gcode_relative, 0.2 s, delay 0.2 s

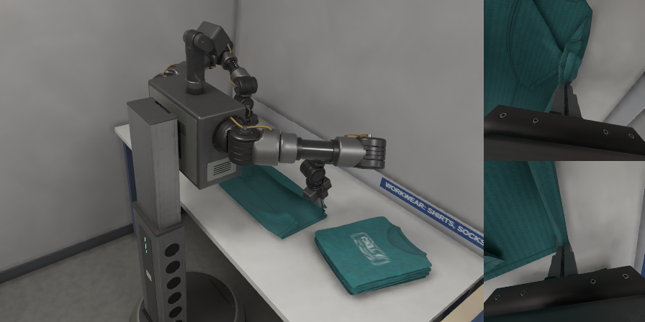R 466 -282 70, 41 0 -91, 91 -1 41, 3. L 447 185 146, 22 0 -97, 96 15 22, 3. Base. Camera -577 -1069 1046, 52 66 -53, 81 -59 6

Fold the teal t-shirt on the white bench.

T1 G91 G1 X-7.1 Y0.4 Z-5.2 A-0.1 B-2.0 C0.0 S0.1
T2 G91 G1 X-19.9 Y0.2 Z-15.5 A-1.5 B-0.8 C3.9 S0.4
